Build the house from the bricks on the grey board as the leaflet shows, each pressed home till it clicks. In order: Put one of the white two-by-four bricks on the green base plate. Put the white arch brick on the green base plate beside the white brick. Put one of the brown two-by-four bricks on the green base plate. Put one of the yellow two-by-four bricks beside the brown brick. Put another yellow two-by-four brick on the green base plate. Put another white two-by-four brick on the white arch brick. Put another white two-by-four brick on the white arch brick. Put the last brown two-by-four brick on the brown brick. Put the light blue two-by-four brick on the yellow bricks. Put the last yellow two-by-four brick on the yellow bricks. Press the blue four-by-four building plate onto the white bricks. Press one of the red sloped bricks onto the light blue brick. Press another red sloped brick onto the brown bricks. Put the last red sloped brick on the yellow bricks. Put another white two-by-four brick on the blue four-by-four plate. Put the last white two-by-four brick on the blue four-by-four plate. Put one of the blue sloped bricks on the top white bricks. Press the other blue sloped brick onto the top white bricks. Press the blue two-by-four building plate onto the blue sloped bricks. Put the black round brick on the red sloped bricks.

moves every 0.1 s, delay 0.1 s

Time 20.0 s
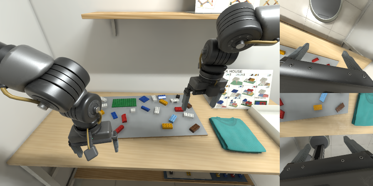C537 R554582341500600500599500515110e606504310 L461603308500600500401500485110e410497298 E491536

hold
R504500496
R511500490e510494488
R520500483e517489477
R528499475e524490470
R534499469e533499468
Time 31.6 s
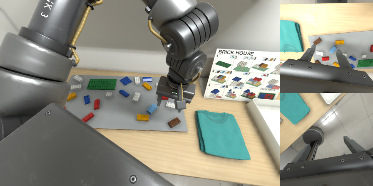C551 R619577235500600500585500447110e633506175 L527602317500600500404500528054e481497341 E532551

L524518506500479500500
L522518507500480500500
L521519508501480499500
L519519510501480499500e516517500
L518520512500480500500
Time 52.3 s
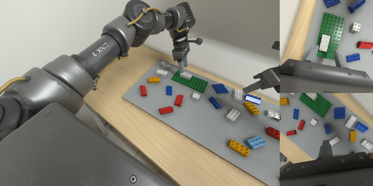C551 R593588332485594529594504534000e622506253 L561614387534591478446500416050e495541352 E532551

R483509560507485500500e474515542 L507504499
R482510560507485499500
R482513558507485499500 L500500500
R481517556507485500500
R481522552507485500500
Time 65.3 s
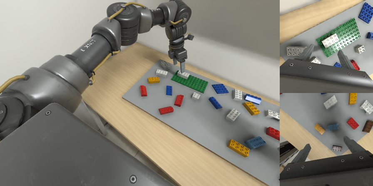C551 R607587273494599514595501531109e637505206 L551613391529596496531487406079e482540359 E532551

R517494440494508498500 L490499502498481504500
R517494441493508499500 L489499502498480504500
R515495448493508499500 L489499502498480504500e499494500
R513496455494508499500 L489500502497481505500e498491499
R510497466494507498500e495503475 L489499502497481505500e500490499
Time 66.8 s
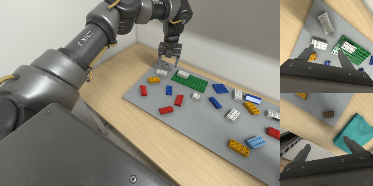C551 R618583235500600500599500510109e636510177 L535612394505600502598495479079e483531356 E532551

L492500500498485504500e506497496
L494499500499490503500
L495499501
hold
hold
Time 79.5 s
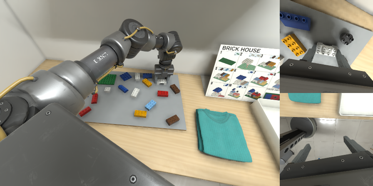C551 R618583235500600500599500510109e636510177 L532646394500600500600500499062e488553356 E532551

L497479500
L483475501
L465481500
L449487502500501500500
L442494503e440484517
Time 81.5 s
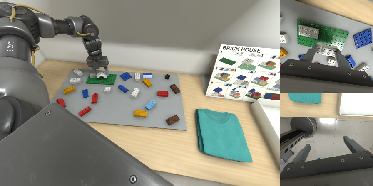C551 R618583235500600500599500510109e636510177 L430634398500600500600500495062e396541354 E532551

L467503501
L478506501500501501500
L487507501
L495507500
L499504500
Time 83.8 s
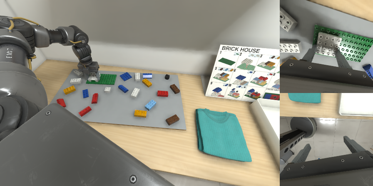C551 R618583236500600500599500510109e636510178 L418645401500600500600500494062e392549353 E532551

L500502499
L500501499
hold
L500501500
hold
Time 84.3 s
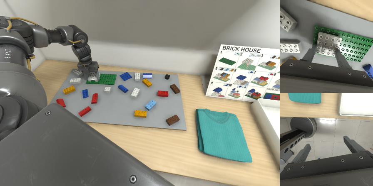C551 R618583235500600500599500510109e636510177 L418644400500600500600500494062e392548352 E532551

hold
L500501500500500500512
hold
hold
hold
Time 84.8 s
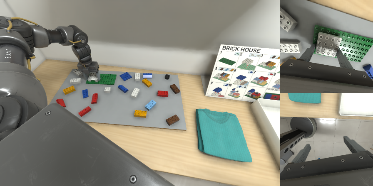C551 R618583235500600500599500510109e636510177 L418645400500600500600500494074e392548352 E532551

L501494499
L501484499500499500500
L510479494500497500500
L525482485500495500500
L539490476500495500505
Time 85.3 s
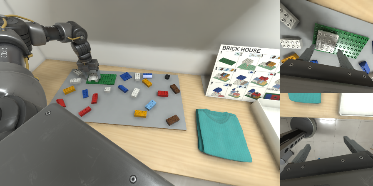C551 R618583235500600500599500510109e636510177 L423638397500600500600500498074e391546351 E532551

L547495471500495500500
L551499469500494500500
L552500468500494500500
L552500468499494499500
L551499468499494499500
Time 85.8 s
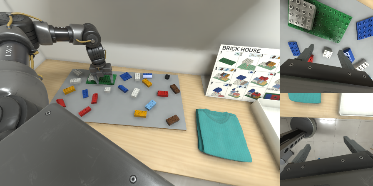C551 R618583235500600500599500510109e636510177 L447637382500600501600500508079e398546355 E532551

L552499468499494500500e535497517
L551500468500494500500e539495517
L552500468500494500500
L552500468500494499500
L551499469500494499500e550491513
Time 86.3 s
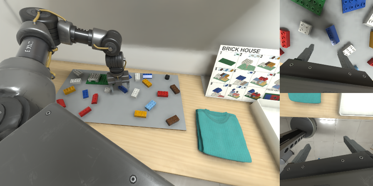C551 R618584235500600500599500510109e636510177 L473637366499600501598500518079e417546363 E532551

L551500468499494499500e557490510
L551499468499494500500
L551499468499494500500
L552499468500494500500
L551500468500494500500
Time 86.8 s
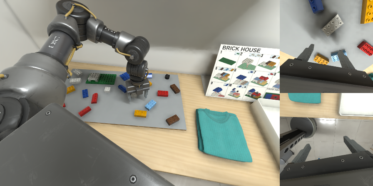C551 R618583235500600500599500510109e636510177 L498636350500600500596500528079e446543367 E532551

L552500468500494500500e561501494
L552499468500494499500e562493488
L552499468500494499500e561489484
L550499469500494500500e559493480
L547500471500495500500
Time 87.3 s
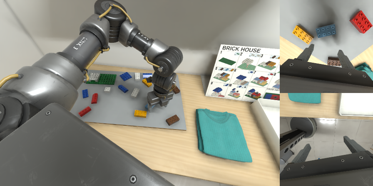C551 R618583235500600500599500510109e636510177 L524636334500600500592500538079e477540361 E532551

L541501474500495499500
L532504480500495499500
L522507487500495500500
L513508493500496500500
L505507497
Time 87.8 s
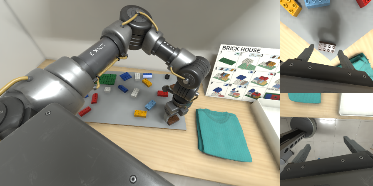C551 R618583235500600500599500510109e636510177 L539639325499600501589500546079e493544353 E532551

L501505499
hold
hold
hold
L499506501
L498513501
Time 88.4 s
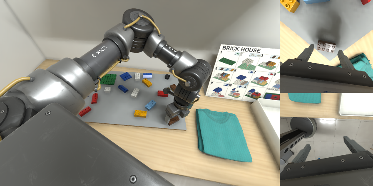C551 R618583235500600500599500510109e636510177 L540640325500600501589500546079e493545353 E532551

L498515501
L499512501
L500507500
hold
hold
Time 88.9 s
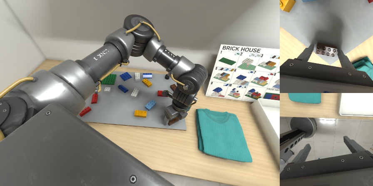C551 R618583235500600500599500510109e636510177 L539645325500600501589500546079e493549353 E532551

L499500500500501500460
L499500500500501500460
L500500500500500500460
hold
L500500500500500500460
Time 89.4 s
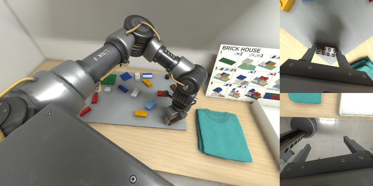C551 R618583235500600500599500510109e636510177 L539646325500600501589500546063e493549353 E532551

L500500500500500500490
L500500500500500500490
L500500500500500500490
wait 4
L498490501500497500500
L494481504500494500500
L482478513500491500500e479481511
L470482522500490500500e466484517
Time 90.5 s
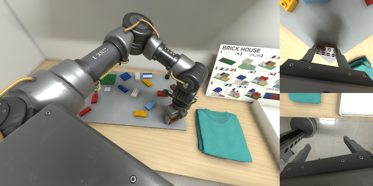C551 R618583235500600500599500510109e635510177 L538641326500600501586500550062e489545355 E532551

L459489530500489500500e454489521
L454495533499489500500e449495520
L452498534500489500500e446496518
L452498534500489500500
L452499534500489500500
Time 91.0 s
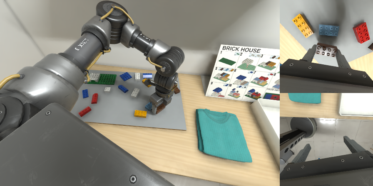C551 R618583235500600500599500510109e636510177 L517637341500600500575500566062e464542364 E532551

L452499535500489500500
L452499535500489500500
L451499535500489500500e447497500
L451498534500489500500
L453498534500489500500
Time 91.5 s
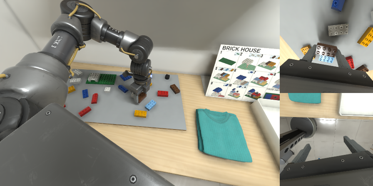C551 R618583235500600500599500510109e636510177 L493636359501600500562500579062e436541366 E532551

L452498534500489501500
L452498534500489501500
L453498534501489500500
L452499535501488500500e461498488
L451499535500489500500
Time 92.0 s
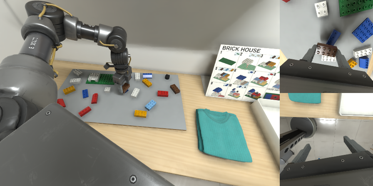C551 R618583235500600500599500510109e636510177 L469635376501600500545500589062e413542361 E532551

L453498535500489500500
L453498534500489501500
L453498534501489501500
L456499532501489500500
L460499528500489500500
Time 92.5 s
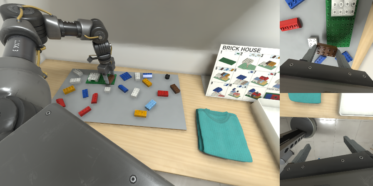C551 R618582235500600500599500510109e636510177 L445634393500600500527500596062e401543356 E532551

L467501523500489500500e496501498
L475503519500489501500e499501500
L484506513501490501500e502501501
L491508507501492500500
L496506503500495500500
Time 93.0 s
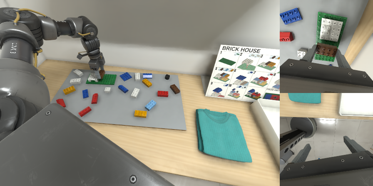C551 R618583235500600500599500510109e636510177 L431636403500600500509500600062e400544356 E532551

L499504501500497500500
L500502500
hold
hold
hold
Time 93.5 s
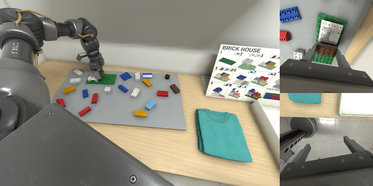C551 R618583235500600500599500510109e636510177 L431638403500600500505500600062e400544356 E532551

hold
L500504500
L499509499500501500500
L498511499
L498510500
L498508500
L500507500
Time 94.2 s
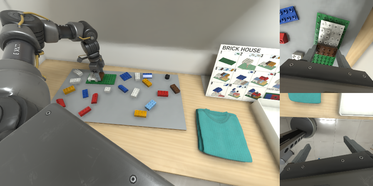C551 R618583235500600500599500510109e636510177 L430642403500600500506500600062e400547356 E532551

L500511500
L500515500
L500516500
L500513500
L500507500
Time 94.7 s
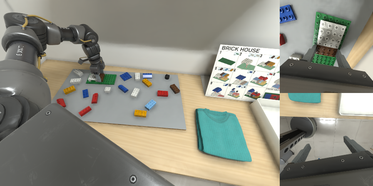C551 R618583236500600500599500510109e636510178 L430644405500600501506499600062e401548358 E532551

L500502500
L500501500
hold
hold
hold
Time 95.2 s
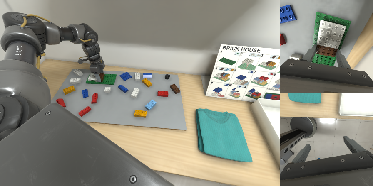C551 R618583235500600500599500510109e636510177 L430644403500600500506500600062e401548357 E532551

hold
L500501500500500500512
hold
hold
hold
L500495500500501499500
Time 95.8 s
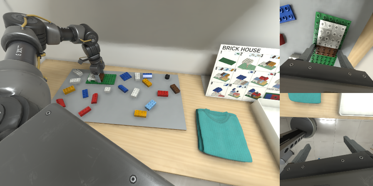C551 R618583235500600500599500510109e636510177 L430644403500600500506500600074e401548357 E532551

L500488499500502499500
L504481496500506500500
L511478489500513500500
L519480481500518500500
L525488473500519500500
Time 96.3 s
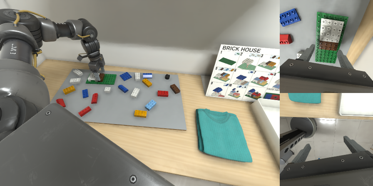C551 R618583235500600500599500510109e636510177 L434636399501600501522499598074e398544355 E532551

L530495468500520500505e501494500
L531499467499520500500e507495503
L532501467499520500500e508494504
L531502467500520500500
L532501467500520500500
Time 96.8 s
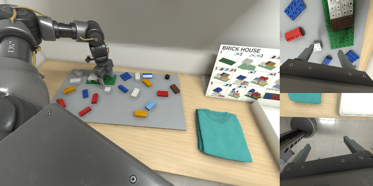C551 R618583235500600500599500510109e636510177 L449635383500600500554500584079e400542356 E532551

L531500468500519500500
L531501467499519500500
L531501467499520500500
L532501467499520500500
L532501467500520500500e530496510
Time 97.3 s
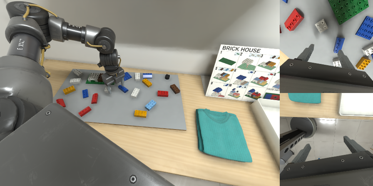C551 R618583235500600500599500510109e636510177 L465636367500600500579500562079e411541361 E532551

L532501467500520500500e533495510
L531500468500519500500e533497510
L531500467499519500500e538498509
L531501467499520500500e541499508
L531502468500520500500e541500507
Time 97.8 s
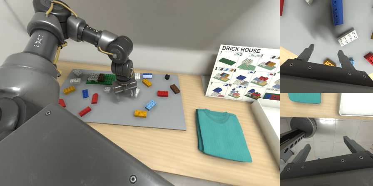C551 R618583235500600500599500510109e636510177 L481636351499600500595501531079e429540365 E532551

L531501468500520499500e543501504
L529502469500520500500e543501503
L526503473500519500500e541500501
L520505480499518500500
L512508486499517500500
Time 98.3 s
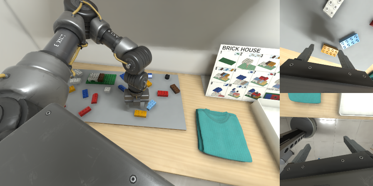C551 R618583235500600500599500510109e636510177 L494638337500600500600500498079e450540367 E532551

L506508493500513500500
L502506498
L500504500500502499500
hold
hold
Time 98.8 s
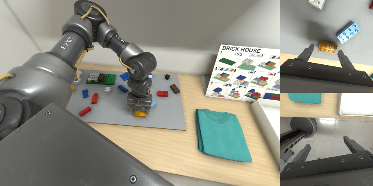C551 R618583235500600500599500510109e636510177 L496640335500600500599500486079e453543367 E532551

hold
L503502499
L505505498
L504512498
L501516500
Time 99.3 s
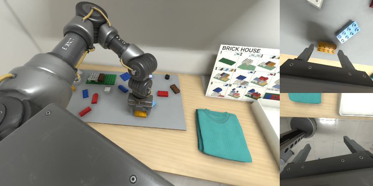C551 R618583235500600500599500510109e636510177 L497643334500600500599500486079e454545367 E532551

L499512500
L500505500500500500500
hold
L500499499500500500460
L500499500500500500460
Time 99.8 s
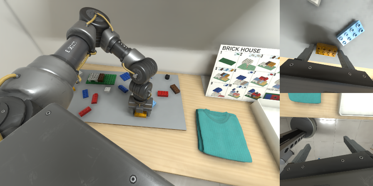C551 R618583235500600500599500510109e636510177 L497646334500600500599500486079e455548367 E532551

L500500500500500500460
L500501500500500500460
L500501500500500500490
L500501500500500500490
L500501500500500500490
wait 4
L500493500
L499485501500499500500
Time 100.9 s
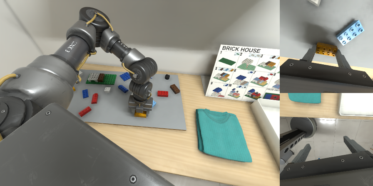C551 R618583235500600500599500510109e636510177 L497645334500600500599500486062e455547366 E532551

L494478507500494500500
L486478514500488500500
L479485524500483500500
L473493531500481500500e458493499
L471497534500480500500e455494498
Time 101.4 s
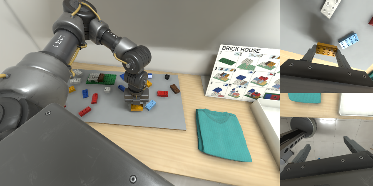C551 R618583235500600500599500510109e636510177 L490637343500600500600500507062e441540367 E532551

L470498535500479500500
L471498534500479501500
L470499534500480501500
L471499535500480500500
L471499535500480500500
